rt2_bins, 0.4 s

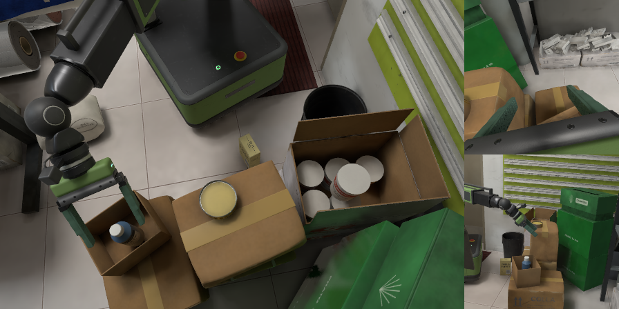R 658 -536 570, 74 -10 -67, -13 -99 0, 100. Camera 881 -348 1206, -34 16 -93, 52 85 -5

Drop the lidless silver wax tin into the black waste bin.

0 159 195 144 124 108 116 0
